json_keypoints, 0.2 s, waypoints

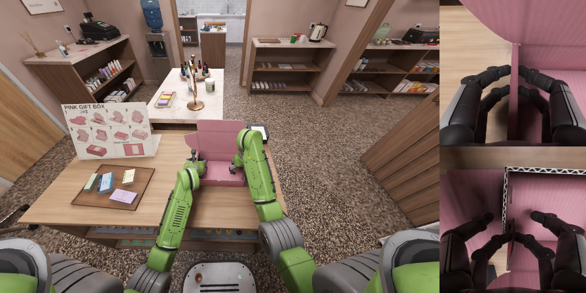R 530 -116 46, 19 0 -98, 0 100 0, 55, tips 18 -36 146, 18 35 145, -18 7 144, -18 -7 144. L 580 106 41, 78 0 -63, -3 -100 -4, 6, tips 18 13 145, 18 -9 144, -18 -8 145, -18 15 143. Base. Camera 112 -2 658, 69 -1 -73, -2 -100 0
{"right": {"points": [507.8, -116.3, 163.5, 530.2, -153.9, 45.6, 529.9, -78.8, 45.5], "thumb": [17.9, -36.2, 146.3], "index": [18.4, 34.9, 145.4], "middle": [-18.4, 6.7, 143.6], "ring": [-18.4, -7.2, 143.9]}, "left": {"points": [486.6, 106.2, 116.1, 579.5, 92.9, 40.1, 580.4, 119.2, 41.2], "thumb": [18.1, 13.4, 145.2], "index": [18.4, -8.9, 144.2], "middle": [-18.4, -7.8, 145.0], "ring": [-18.4, 15.0, 143.3]}, "base": [0.0, 0.0, 0.000]}

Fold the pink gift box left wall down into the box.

{"right": {"points": [508.4, -116.3, 159.5, 529.8, -153.5, 41.4, 528.9, -78.7, 41.3], "thumb": [17.9, -35.3, 146.6], "index": [18.4, 35.2, 145.4], "middle": [-18.4, -6.3, 137.3], "ring": [-18.4, 5.4, 138.4]}, "left": {"points": [485.5, 106.9, 104.7, 579.6, 96.0, 30.3, 580.3, 116.0, 31.0], "thumb": [18.1, 5.4, 142.2], "index": [18.4, -1.9, 141.2], "middle": [-18.4, 3.2, 140.1], "ring": [-18.4, 9.1, 141.3]}, "base": [-0.5, 0.1, 0.000]}
